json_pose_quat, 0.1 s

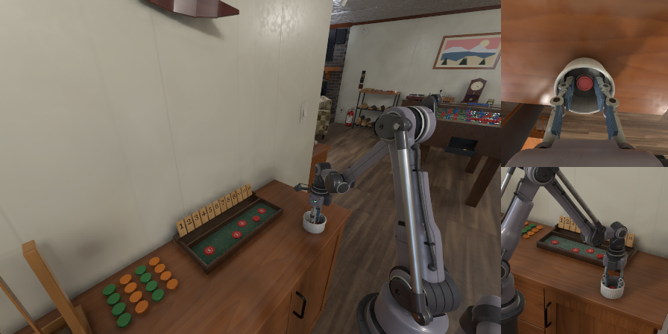R 332 -265 29, 1 -1 -100, 11 -99 1, 36. Camera 62 412 599, 61 -66 -43, -73 -68 0
{"arm": {"position": [0.332, -0.265, 0.029], "rotation": [0.003, 0.999, 0.053, 0.004], "gripper": 0.036}}

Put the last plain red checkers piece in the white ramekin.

{"arm": {"position": [0.332, -0.265, 0.046]}}
